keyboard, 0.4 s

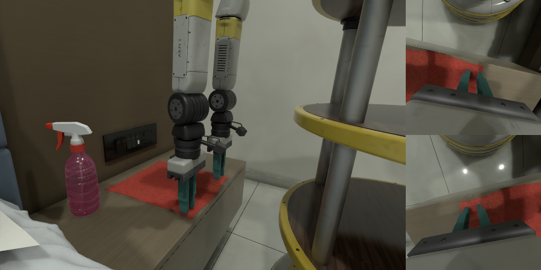R 69 321 665, 1 100 0, -47 0 -88, 24. L -31 323 475, 0 100 0, -47 1 -88, 20. Camera 345, 1 26 97, 100 -4 0

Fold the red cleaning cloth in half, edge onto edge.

R> d2 r16 x3 L> d1 r15 s1
